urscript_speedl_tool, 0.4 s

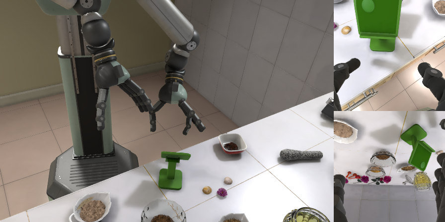R -83 503 648, 36 82 -46, 75 4 66, 126, tips 0 -75 145, 23 74 147, 0 74 147, -23 74 147. L 50 604 721, -5 68 -73, -100 1 8, 84, tips 0 52 145, 23 -102 129, 0 -50 147, -23 -102 129. Camera 718, 4 60 80, 100 -7 0

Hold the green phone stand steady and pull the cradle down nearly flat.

speedl(in_tool([0.000, 0.000, 0.000, 0.00, 0.00, 0.00]), a=5) # right
rq_move(0) # right
set_thumb([0.000, 0.000, 0.000]) # right
set_index([0.000, 0.000, 0.000]) # right
set_middle([0.000, 0.000, 0.000]) # right
set_ring([0.000, 0.000, 0.000]) # right
speedl(in_tool([0.004, -0.028, 0.140, 0.01, 0.00, -0.01]), a=5) # left
rq_move(106) # left
set_thumb([0.000, -0.007, 0.000]) # left
set_index([0.000, 0.003, 0.003]) # left
set_middle([0.000, 0.010, 0.000]) # left
set_ring([0.000, 0.003, 0.003]) # left
